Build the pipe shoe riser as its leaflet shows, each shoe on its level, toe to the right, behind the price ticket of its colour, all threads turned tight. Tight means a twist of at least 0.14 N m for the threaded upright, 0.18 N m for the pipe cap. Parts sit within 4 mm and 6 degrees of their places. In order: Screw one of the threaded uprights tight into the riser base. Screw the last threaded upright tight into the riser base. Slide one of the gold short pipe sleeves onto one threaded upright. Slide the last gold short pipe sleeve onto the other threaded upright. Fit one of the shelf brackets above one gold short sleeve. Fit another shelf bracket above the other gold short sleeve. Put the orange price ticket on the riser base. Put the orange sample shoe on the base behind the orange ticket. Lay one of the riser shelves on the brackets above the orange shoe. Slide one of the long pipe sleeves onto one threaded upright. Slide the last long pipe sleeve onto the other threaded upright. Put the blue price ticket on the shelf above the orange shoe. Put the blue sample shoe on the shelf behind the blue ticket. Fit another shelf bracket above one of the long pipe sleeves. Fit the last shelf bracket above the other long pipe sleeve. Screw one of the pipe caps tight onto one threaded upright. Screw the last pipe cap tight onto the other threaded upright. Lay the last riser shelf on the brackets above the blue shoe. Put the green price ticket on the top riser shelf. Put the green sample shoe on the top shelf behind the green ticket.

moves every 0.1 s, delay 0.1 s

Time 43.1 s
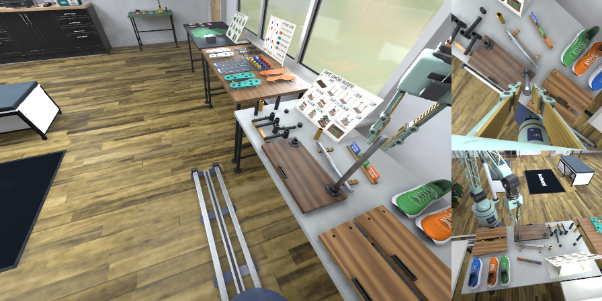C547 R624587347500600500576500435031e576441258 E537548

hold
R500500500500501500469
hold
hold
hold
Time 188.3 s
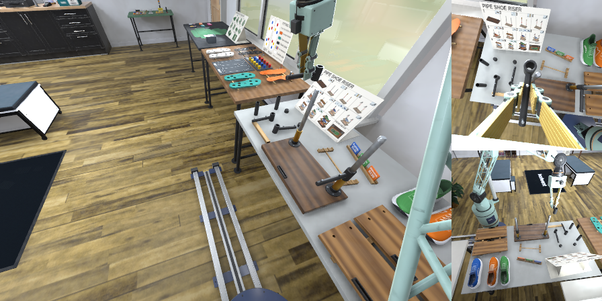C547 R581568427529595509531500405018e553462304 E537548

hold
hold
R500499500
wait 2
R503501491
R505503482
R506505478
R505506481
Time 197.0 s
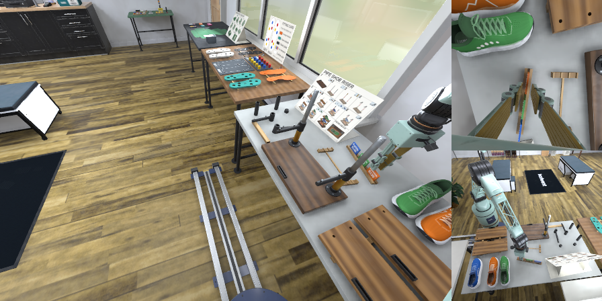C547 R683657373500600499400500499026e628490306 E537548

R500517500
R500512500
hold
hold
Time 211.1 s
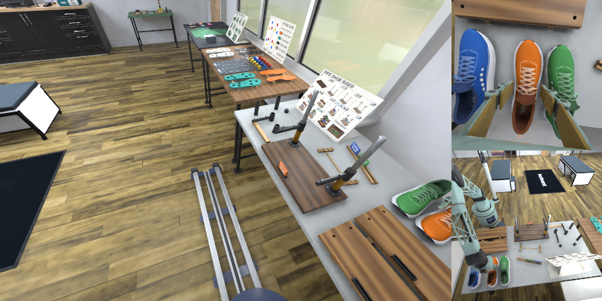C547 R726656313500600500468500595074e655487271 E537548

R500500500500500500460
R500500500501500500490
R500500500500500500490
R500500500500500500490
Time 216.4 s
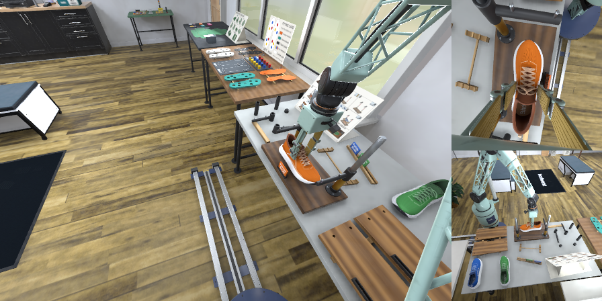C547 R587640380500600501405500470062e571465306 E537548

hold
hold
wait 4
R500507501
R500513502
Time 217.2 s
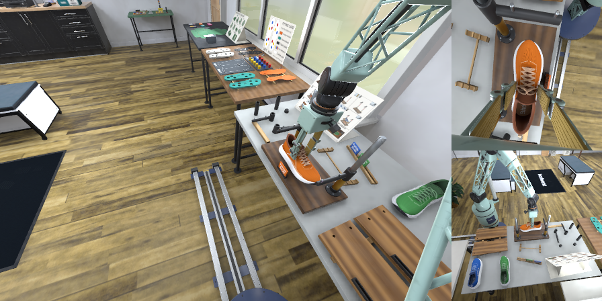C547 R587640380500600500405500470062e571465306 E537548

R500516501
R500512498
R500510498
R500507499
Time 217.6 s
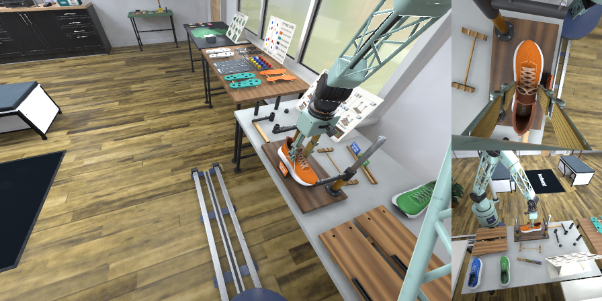C547 R587646380500600500405500470062e571468310 E537548

R500503500
hold
hold
R500500500500500500517
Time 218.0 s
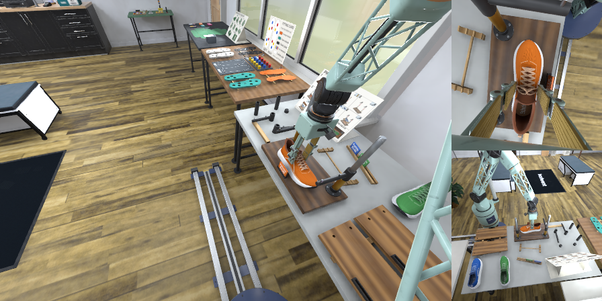C547 R587648380500600500405500470062e572469311 E537548

hold
hold
hold
hold
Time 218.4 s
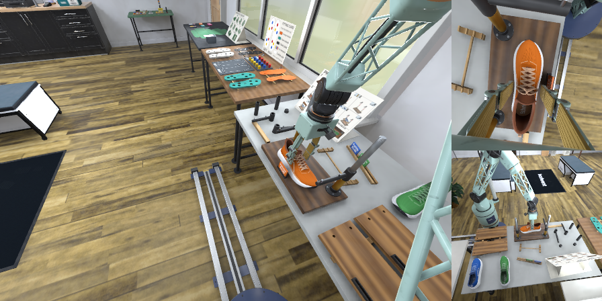C547 R587648380500600500405500470079e572469311 E537548

hold
R500489500
R501476501
R500465500
R502463499
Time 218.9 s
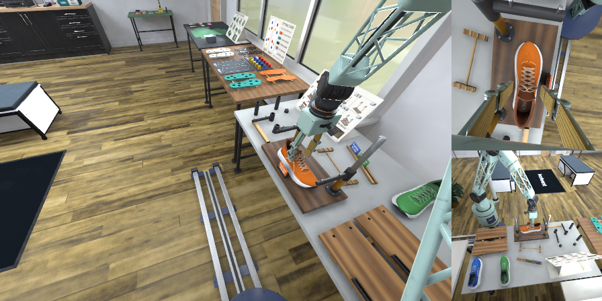C547 R587641380500600501405500470079e571466308 E537548

R509463494
R520465488
R532472481499499500500
R540477475499499500540
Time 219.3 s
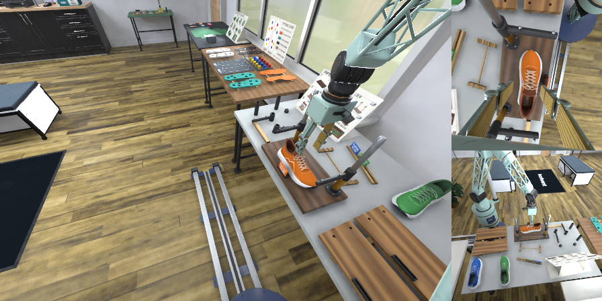C547 R592626377500600501405500470079e571459297 E537548

R544481472499499500540
R543481469499499500540
R541481467498499500540
R538481464498500499540
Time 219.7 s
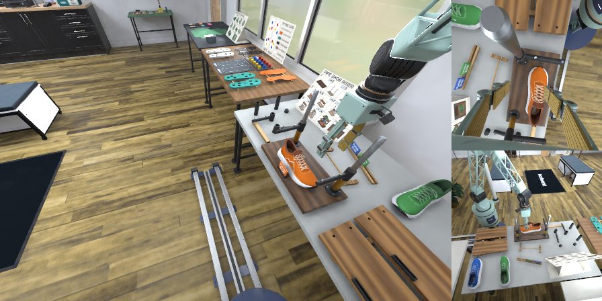C547 R610618365499600501405499468106e578453285 E537548

R535482461498500499540
R533484458499500498540
R532490456499501498538
R530497453498501499500
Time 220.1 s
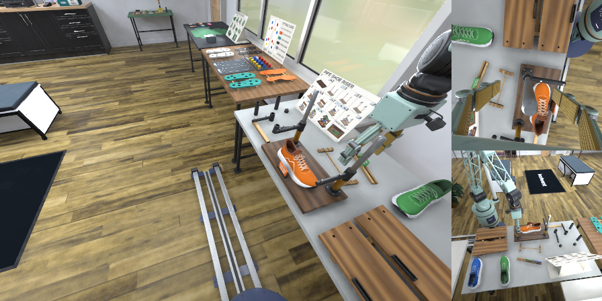C547 R625610348499600502405500468152e583447272 E537548

R529507454
R527516455
R526522457
R525526458498499498500
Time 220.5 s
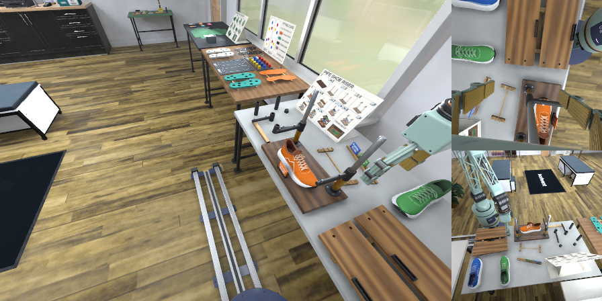C547 R636614330498600502405499468169e588445263 E537548

R524530459
R523532460
R523533461
R523534462499499499500
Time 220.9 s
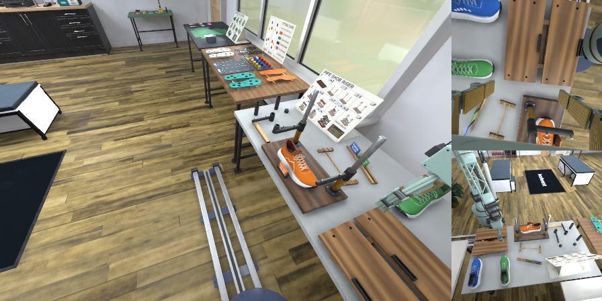C547 R647626313499600501406499467169e597447260 E537548

R522536462
R522537463498499498500
R521536462498499498500
R521536463
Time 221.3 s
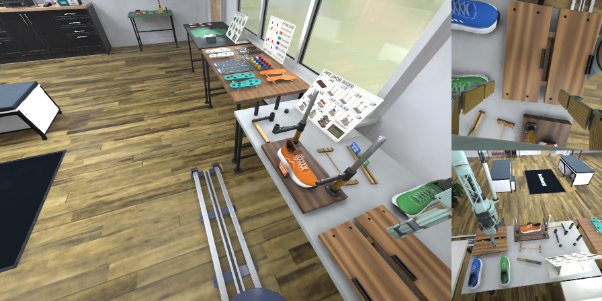C547 R656641298498600501406499466169e611452260 E537548

R520534465
R518531468
R514525474498499498500
R511520480
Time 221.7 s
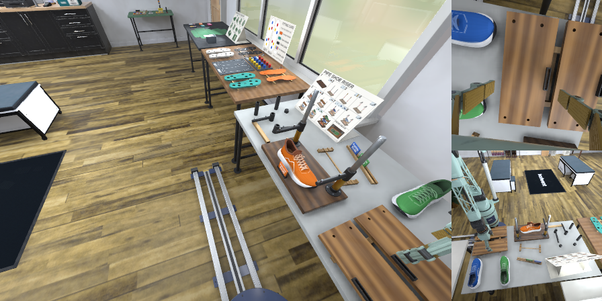C547 R664654284498600501406499465169e626459259 E537548

R507513487
R505508492499500499500
R502503497
hold
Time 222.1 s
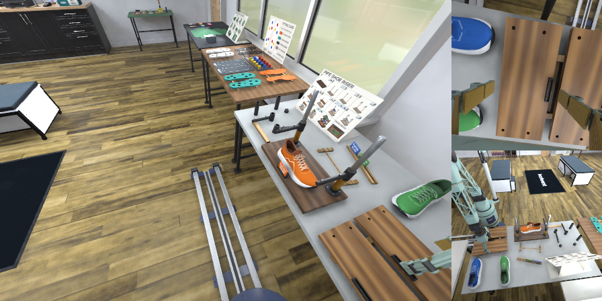C547 R667659279499600500407499464169e633463258 E537548

hold
hold
hold
hold
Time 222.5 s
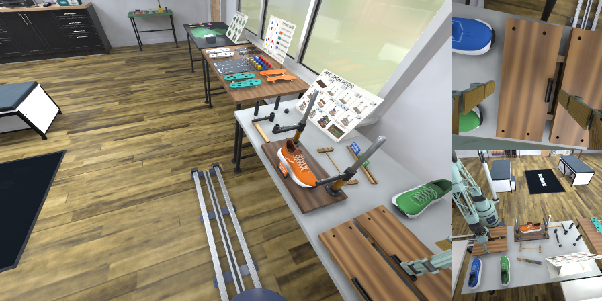C547 R667659279500600500407500464169e633463259 E537548

hold
R501510500
R501520500
R502525500
R501521500
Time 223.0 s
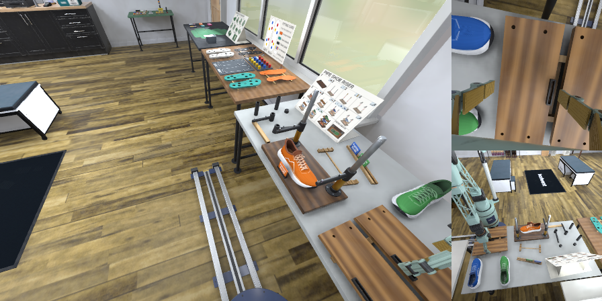C547 R667663279499600500407499464169e636466261 E537548

R500515500
R500510500
R499504500
hold
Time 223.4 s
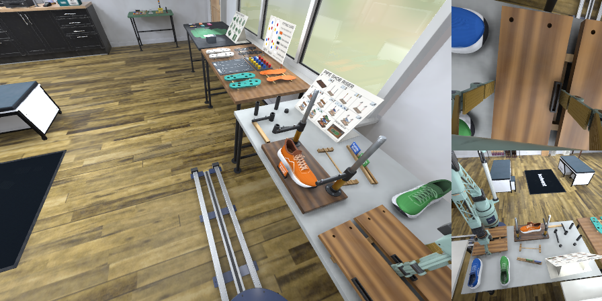C547 R667670279499600500407499464169e642471264 E537548

hold
R501500500500500499460
R500500500500500499460
R500500500500500500460
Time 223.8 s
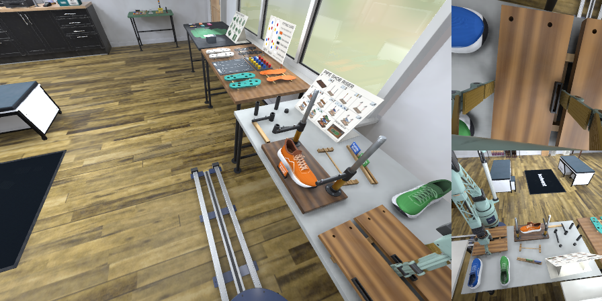C547 R667671279500600500407500464169e642472264 E537548

R500500500500500500460
R500500500500500500490
R500500500500500500490
R500500500500500500490
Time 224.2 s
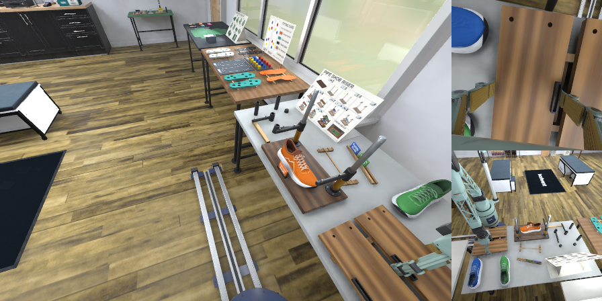C547 R667670279501600500407501464156e642471264 E537548

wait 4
R500489500
R498477500
R489466500
R479462500
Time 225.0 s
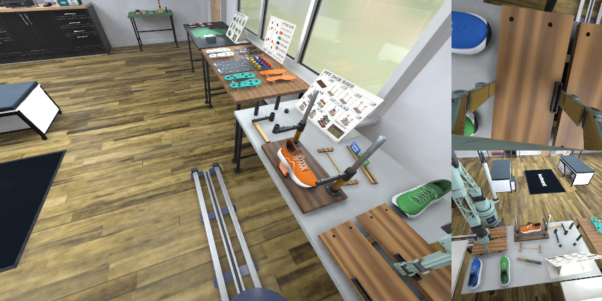C547 R667664279501600500407501464156e638468262 E537548

R467462500
R458464501500501501500
R454467501
R453467501
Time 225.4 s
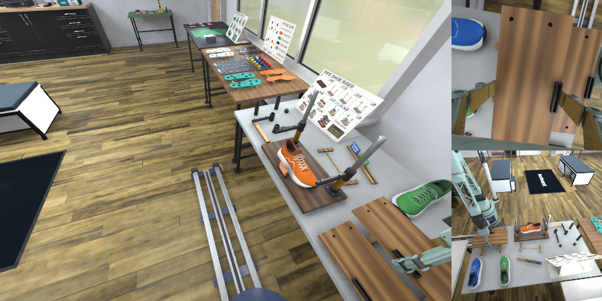C547 R652649279502600500406502466156e620455257 E537548

R454467501
R454467502
R453467504500501502500
R454468508
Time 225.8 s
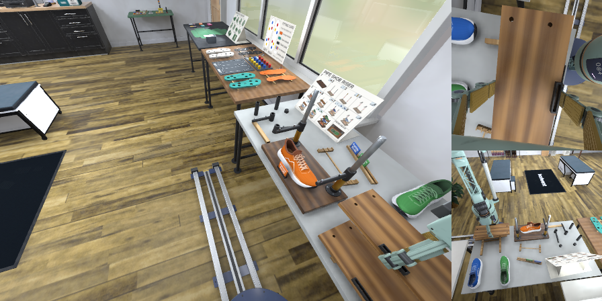C547 R633636280503600500406503466156e598444250 E537548

R454469513
R456470520
R458473527
R461475533
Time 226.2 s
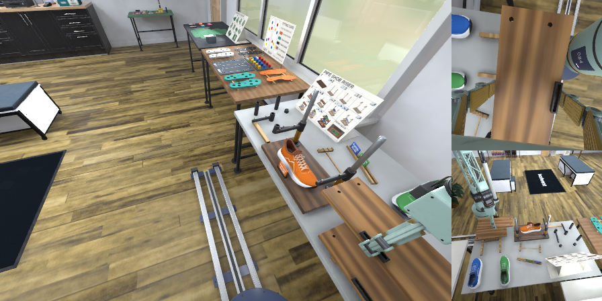C547 R614623286504600499406504467156e576436241 E537548

R466479540
R470483545
R476488551
R480492555
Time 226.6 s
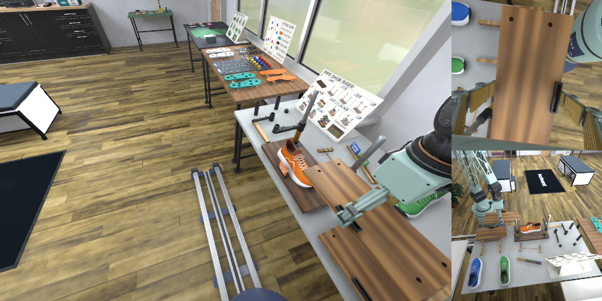C547 R600615302504600498406503467156e566435240 E537548

R484496557
R485500557503500502500
R487503556
R489505557
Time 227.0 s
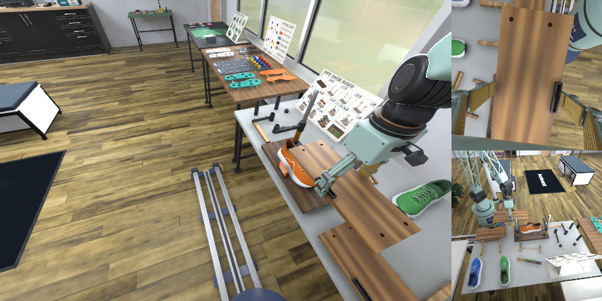C547 R593614325502600498406502467156e565438253 E537548

R491507557
R492510557502501501500
R493512558
R494513557503501501500
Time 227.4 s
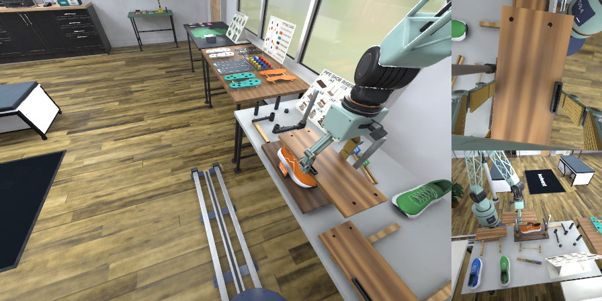C547 R589617348502600498405501468156e566444271 E537548

R496514554
R497514550503501500500
R497512540503501500500
R498508530
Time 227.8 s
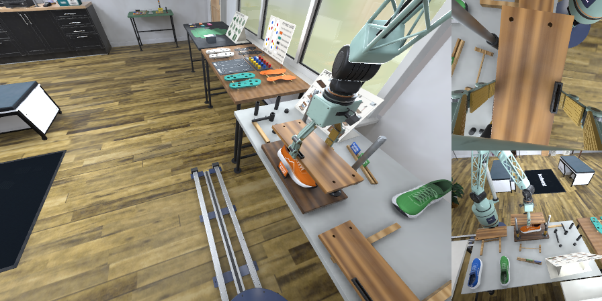C547 R587623369501600498405501469156e567453289 E537548

R500505520
R500503513
R500501506
hold
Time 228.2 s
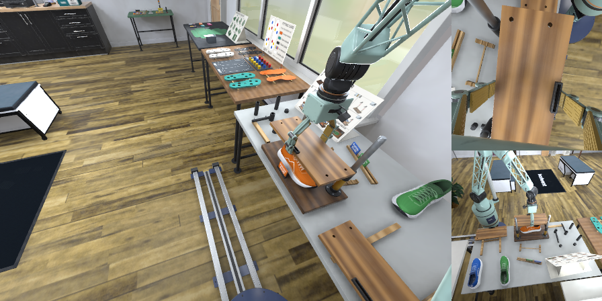C547 R586626377501600500405501469156e568457295 E537548

hold
hold
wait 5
R500499500
R500501501500501500500
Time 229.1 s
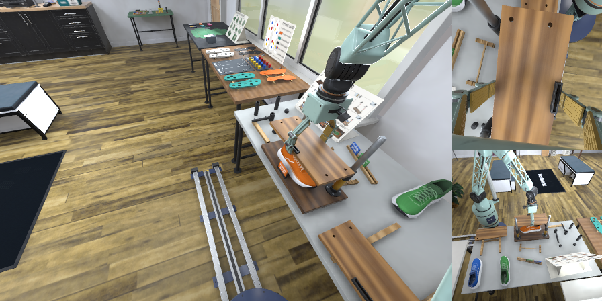C547 R586626377501600501405501469156e568457295 E537548

R500502500
R500502499
R500502499
R500503500500500499500
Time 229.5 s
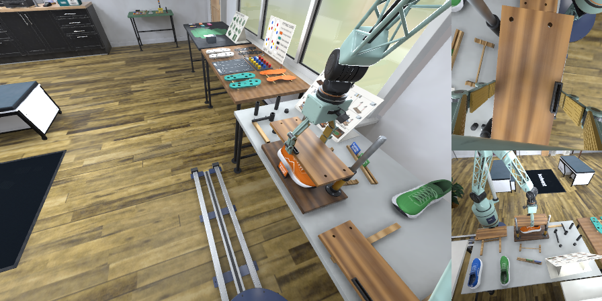C547 R586627377501600500405501470156e568458296 E537548

R500504500
R500503499
R500503499
R500503500
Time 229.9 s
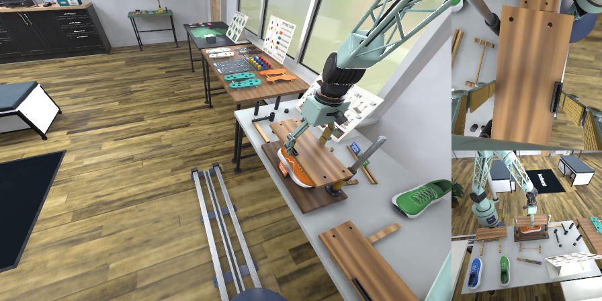C547 R586629377502600500405502470156e568458297 E537548

R500504500
R500504500
R500504500
R500503500
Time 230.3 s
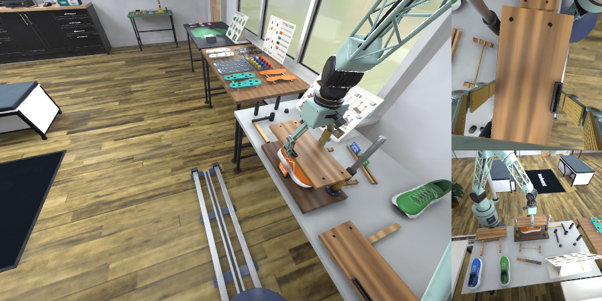C547 R586631377502600500405502470156e568459299 E537548

R500503500
R500503500
R500503500
hold
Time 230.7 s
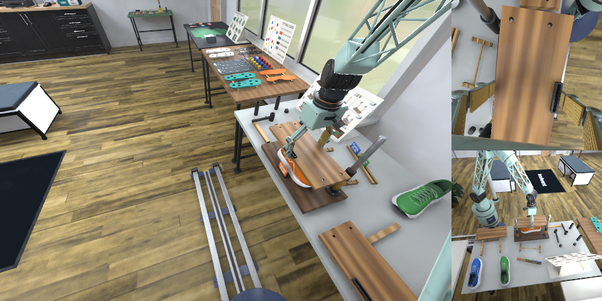C547 R586633377502600500405502470156e568460300 E537548

hold
R500499500
hold
hold
hold
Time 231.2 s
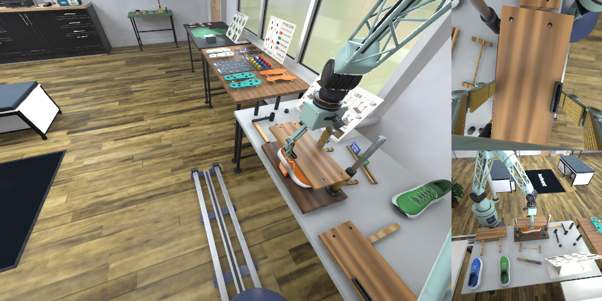C547 R587633377502600500405502470156e569460300 E537548

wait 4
R500499500500500500514
R500500500
hold
hold
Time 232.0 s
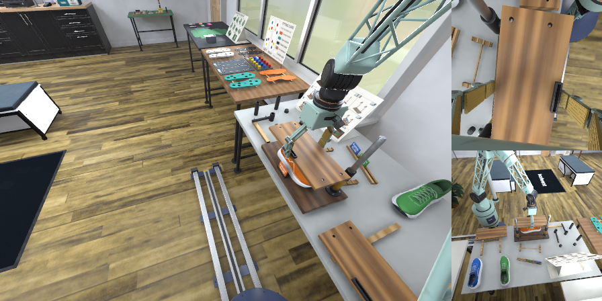C547 R587633377502600500405502470170e569460300 E537548

hold
hold
R500489500
R500477500
R499465500
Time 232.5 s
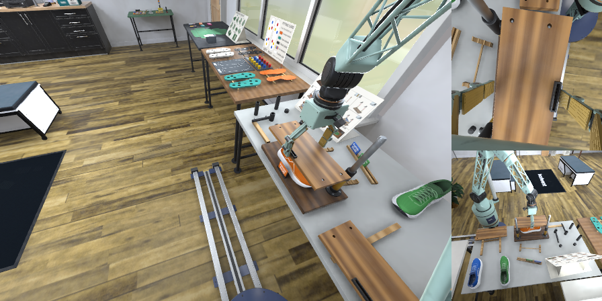C547 R586630377502600500405502470170e568460299 E537548

R497463504499498500500
R488469517499492500500
R478479532498485500500
R471489543497481499500
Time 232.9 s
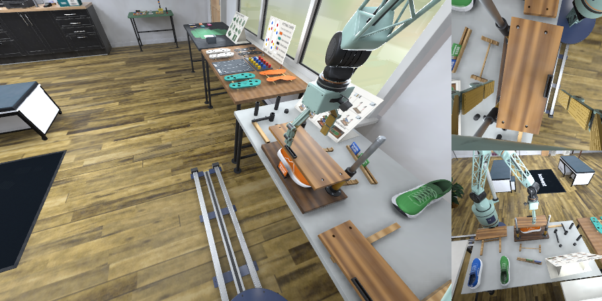C546 R583616381502600501407502463170e566455292 E537548

R469493546497479499460
R469497548498478499460
R471499550499477500460
R473501552499476500460
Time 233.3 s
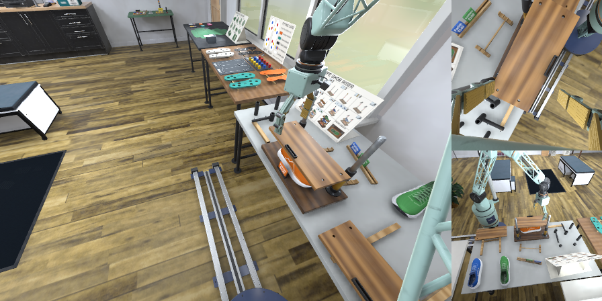C547 R571613400504600497423501436161e559461303 E537548

R476503553500474499460
R480506553500473499460
R483507554501473499460
R487510556501472498460
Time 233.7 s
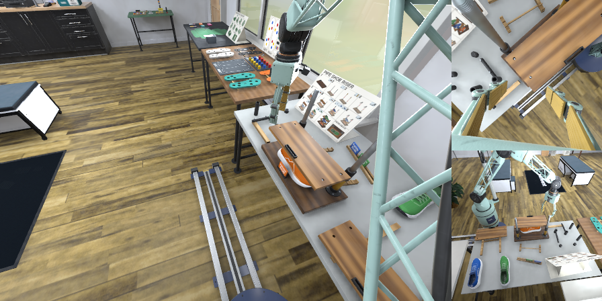C547 R561613422507600496452499412104e553473319 E537548

R488512556501472498460
R489515556501473496472
R491517555502474493500
R490519555502475489500
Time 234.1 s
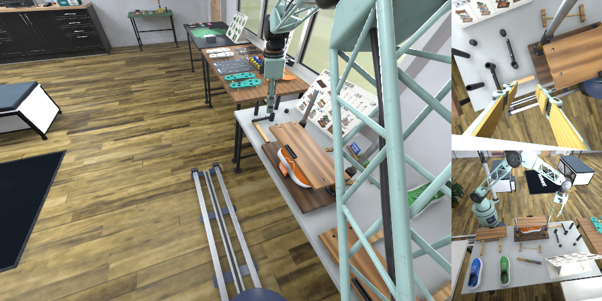C547 R556618445512599497490498401054e548490335 E537548

R491521555503477486500
R491522555505479484500
R492522554506480482500
R491523554508481480500
